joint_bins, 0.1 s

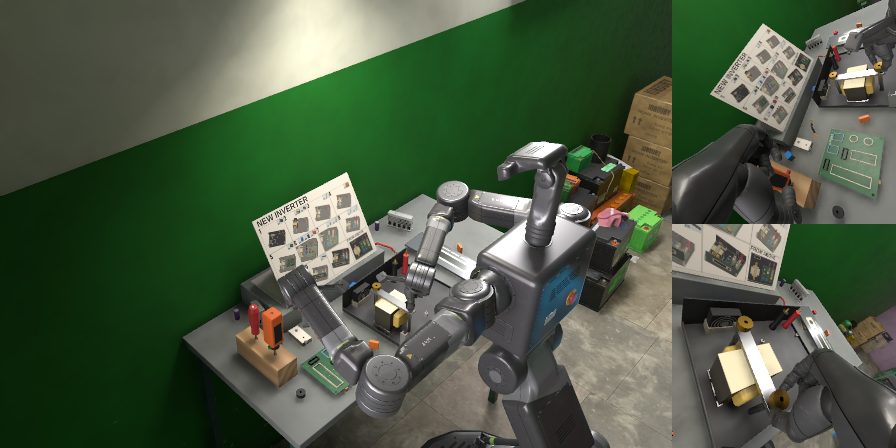R joints 86 -12 -103 101 74 -115 165, 299 72 119, 0 0 -100, 62 -79 0, 10, tips 15 29 124, 15 65 125, 6 45 62, -10 43 56, -22 42 51. L joints 77 97 -66 108 113 -68 -31, 358 430 274, 0 0 -100, -75 66 0, 20, tips 17 -22 107, 17 -72 108, 6 -43 74, -10 -40 66, -21 -39 59. Torso joints 362. Base. Camera -526 1189 1375, 58 -57 -57, -70 -71 -1

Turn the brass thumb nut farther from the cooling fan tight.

126 130 129 132 121 127 120 29 128 126 128 128 131 128 128 128 128 128 128 128 128 128 128 128 128 128 128 128 128 128 56 128 128 128 128 128 128 128 128 128 128 128 128 128 128 128 128 128 128 128
